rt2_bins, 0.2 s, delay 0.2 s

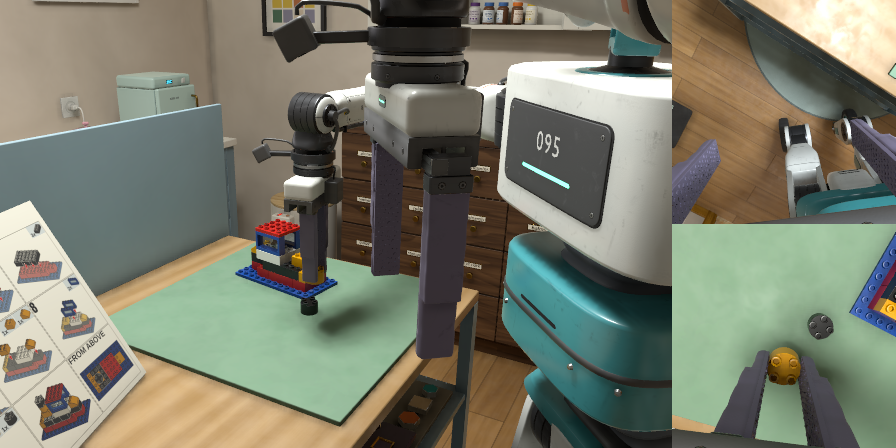R 348 -346 953, 0 0 -100, -49 -87 0, 30. L 340 155 1145, 0 0 -100, 0 -100 0, 128. Base. Camera 466 572 1354, -16 -93 -33, -99 16 0

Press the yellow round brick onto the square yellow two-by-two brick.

0 128 93 137 128 128 116 216 128 128 128 128 128 128 0 128 128 128
